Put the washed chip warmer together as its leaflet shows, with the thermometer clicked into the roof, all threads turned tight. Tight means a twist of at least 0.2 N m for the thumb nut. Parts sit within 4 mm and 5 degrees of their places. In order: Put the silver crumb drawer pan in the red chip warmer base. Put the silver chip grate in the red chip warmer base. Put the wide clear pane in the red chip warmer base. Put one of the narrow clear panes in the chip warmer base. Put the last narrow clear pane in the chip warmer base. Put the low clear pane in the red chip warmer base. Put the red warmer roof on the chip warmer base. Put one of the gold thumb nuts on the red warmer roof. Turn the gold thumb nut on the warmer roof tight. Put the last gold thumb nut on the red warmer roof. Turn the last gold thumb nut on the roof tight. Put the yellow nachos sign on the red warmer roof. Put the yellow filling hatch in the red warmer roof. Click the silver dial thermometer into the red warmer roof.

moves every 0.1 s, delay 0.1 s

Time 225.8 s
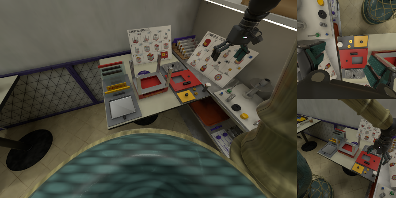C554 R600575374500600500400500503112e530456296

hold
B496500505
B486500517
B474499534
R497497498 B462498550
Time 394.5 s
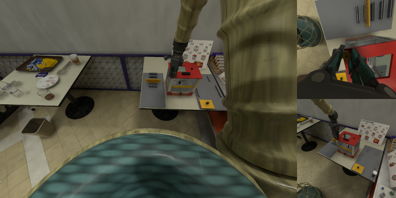C554 R544625404501600500530500595021e532476326

R499501500500443501500e549496503
R499501500500444501500
R500501500500444501500
R500500499500445501500
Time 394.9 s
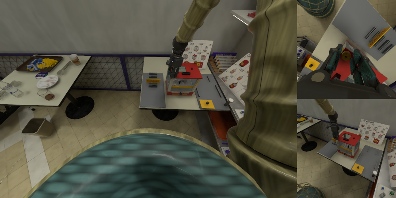C554 R544625404500600500449500586035e551475326

R499499499500445501500e547505503
R499499500500445500500
R500500501500445500500
R499500500500445500500e546513503
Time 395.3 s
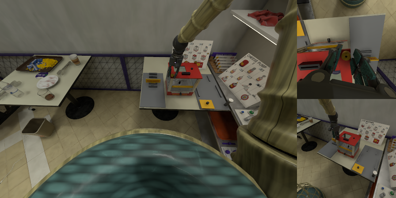C554 R544625404500600500402500521035e570478327

R499500500500445501500
R500500499500445501500
R500500499500445500500
R499499500500445500500
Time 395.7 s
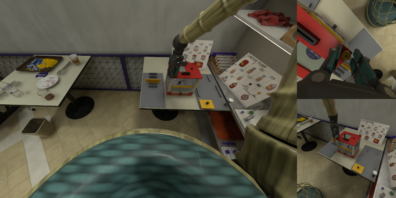C554 R544625403500600500425500434035e588485328

R499499500500445501500
R500500500500445501500e538524503
R500500500500445500500
R499500500500446500500
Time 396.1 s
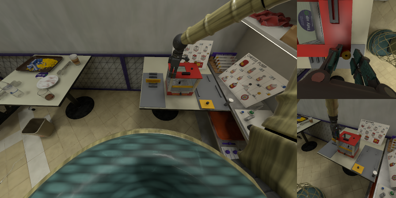C554 R544625403500600500487500401035e603494329

R499500500500445501500e529524501
R500500499500445501500
R500500500500445500500e524524502
R499500500501453500482
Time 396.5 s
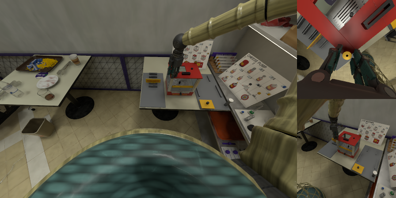C554 R544625404500600500572500430035e614504330

R499500500500491500500
R499499499500532500500
R498499500500552500500e481480498
R498499500500555500500
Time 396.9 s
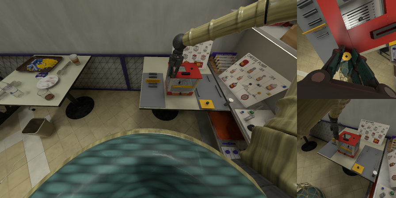C554 R544625404500600500552500415021e612501329

R498499500500556500493e475478498
R498499500500556500504
R498499500500556499500
R498500500499556499500e466477498
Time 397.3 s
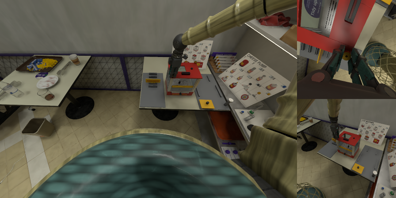C554 R544625404500600500473500404021e600492329

R498500500500556499500
R499500500500556500500
R499500500500556500500e461481498
R499500500500556499500
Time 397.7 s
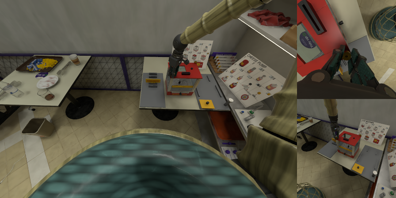C554 R544625404499600500416500446021e585483328

R499500500499555499500
R499500500499555499500
R499500500499555499500e456489498
R499500500500555499500
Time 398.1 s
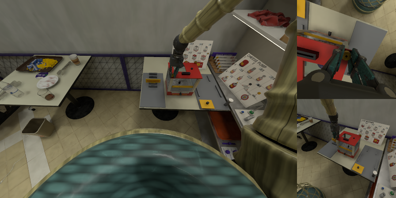C554 R544625404499600500403499525021e567477327

R499500500500555499500
R499500500499555498500e454496498
R499500500499556498500
R499500500499556499500
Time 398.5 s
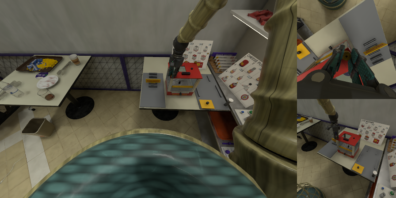C554 R544625403500600500463500593021e548475326

R500501500500555499500
R500501500499555499500
R500501500499554499500
R500501500500551499500e460508498
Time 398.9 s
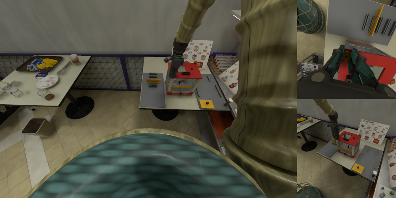C554 R544625404499600500543500590021e529477326

R500501500500532499500
R500501500500511499500
hold
hold
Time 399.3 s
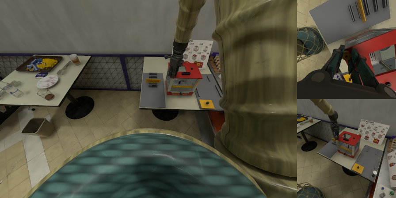C554 R544625404500600500567500574021e523478325

R500501500500477500514
R500501500500454500500
R501500500500444500500
R500499499500444500500
